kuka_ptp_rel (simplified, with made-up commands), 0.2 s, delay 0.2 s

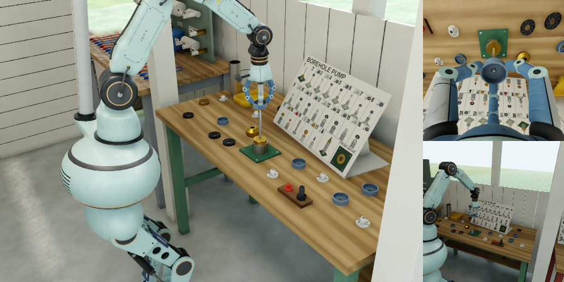R joints 14 21 103 3 48 -73, 456 -118 218, 1 0 -100, 54 84 0, 46, tips 0 -30 146, 27 16 146, -28 16 146. Torso joints 274. Base. Camera -421 -1302 880, 43 76 -49, 86 -52 -6

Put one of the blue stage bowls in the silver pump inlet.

PTP_REL {A1 -0.17, A2 4.17, A3 1.18, A4 0.29, A5 -5.35, A6 -0.24}
GRIP(31.7)
